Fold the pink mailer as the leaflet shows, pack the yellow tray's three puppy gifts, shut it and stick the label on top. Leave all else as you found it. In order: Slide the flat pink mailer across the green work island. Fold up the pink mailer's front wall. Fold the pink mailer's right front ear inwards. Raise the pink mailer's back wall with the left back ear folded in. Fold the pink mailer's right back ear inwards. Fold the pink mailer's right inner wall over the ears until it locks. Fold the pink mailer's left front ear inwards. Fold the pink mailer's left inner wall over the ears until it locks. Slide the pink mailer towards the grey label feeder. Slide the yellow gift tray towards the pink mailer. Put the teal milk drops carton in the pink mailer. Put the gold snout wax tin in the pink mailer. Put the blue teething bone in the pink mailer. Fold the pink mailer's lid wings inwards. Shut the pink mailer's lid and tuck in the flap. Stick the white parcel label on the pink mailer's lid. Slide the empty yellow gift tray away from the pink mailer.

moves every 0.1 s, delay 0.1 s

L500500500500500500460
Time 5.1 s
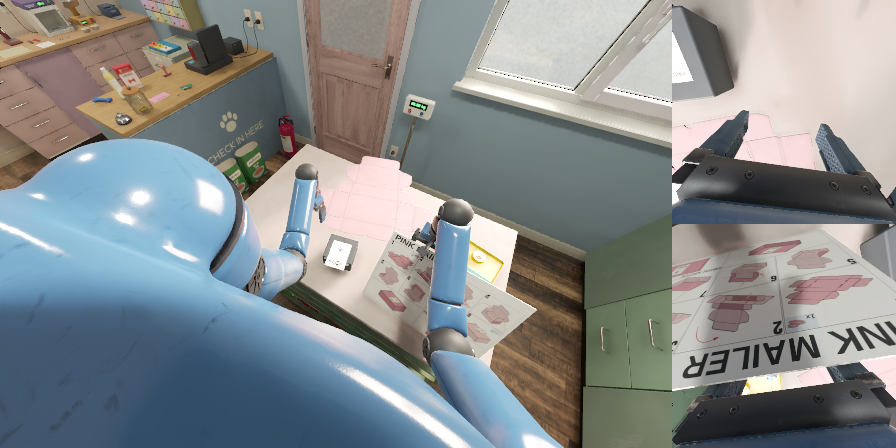C557 R570675332500600500419500559094e555641257 L470696388500600500420500559094e462647309 E536557

R510498503502501500500 L510497498501500499460
R527494509505503499460 L526493495501500497460
R543491512508504498460 L541489491502500495500
R553490513510505498460 L551486489502500494500
R558489511512506498460 L556485488502500493500
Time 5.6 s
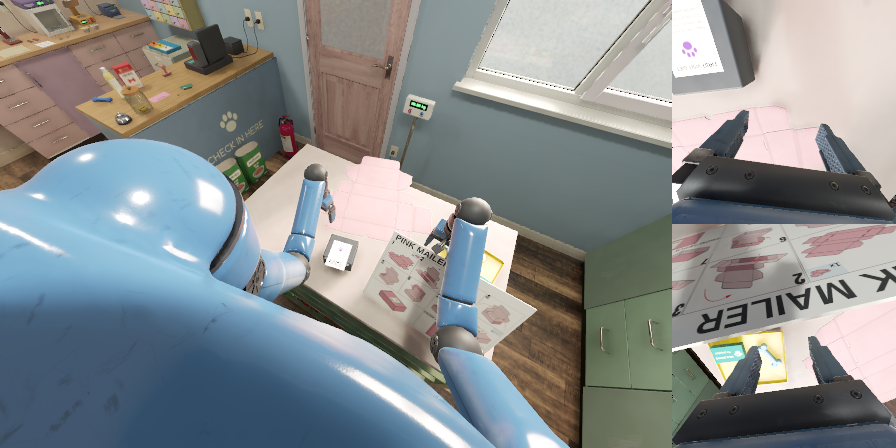C557 R587671337502599511423495563051e562639259 L486692385506600503420503559094e466648307 E536557

R560488507512506497460 L556485488502500493500
R560488504511506497463 L555486488502500493460
R559488504512506497500 L555485488503500493460
R559488503512506497500 L556485489503500493460
R559488502511506497500 L555485489502500492460
